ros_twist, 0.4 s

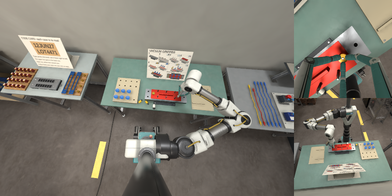R 457 -302 121, 0 0 -100, -96 -28 0, 13, tips 0 -13 200, 11 7 200, -11 6 199. Base. Camera 101 -9 955, 36 1 -93, 1 -100 -1

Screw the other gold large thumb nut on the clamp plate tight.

twist: {linear: {x: 0.000, y: 0.002, z: -0.013}, angular: {x: 0.00, y: 0.00, z: 0.29}}
gripper: {position: 0.013}
thumb: {thumb_x: 0.000, thumb_y: 0.000, thumb_z: 0.000}
index: {index_x: 0.000, index_y: 0.000, index_z: 0.000}
middle: {middle_x: 0.000, middle_y: 0.000, middle_z: 0.000}
cmd_vel: {linear: {x: 0.000, y: 0.000}, angular: {z: 0.000}}
